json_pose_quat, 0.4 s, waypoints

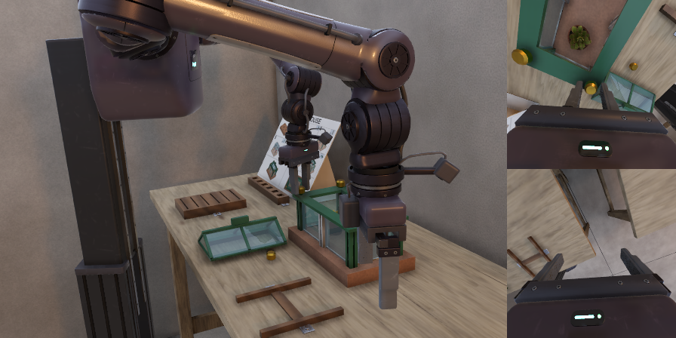R 427 -440 1073, 0 0 -100, 4 -100 0, 110. L 356 198 995, 0 0 -100, -71 -71 0, 34. Base. Camera 308 -1023 1391, -6 96 -27, 100 4 -7
{"right": {"position": [0.427, -0.440, 1.073], "rotation": [0.002, -1.000, -0.021, -0.002], "gripper": 0.110}, "left": {"position": [0.356, 0.198, 0.995], "rotation": [0.001, -0.924, 0.382, 0.000], "gripper": 0.034}, "base": [0.000, 0.000, 0.000]}

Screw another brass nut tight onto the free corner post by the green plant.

{"right": {"position": [0.427, -0.440, 1.072], "rotation": [0.001, -1.000, -0.022, -0.002]}, "left": {"position": [0.356, 0.198, 0.996], "rotation": [0.001, -0.999, -0.055, 0.001]}}
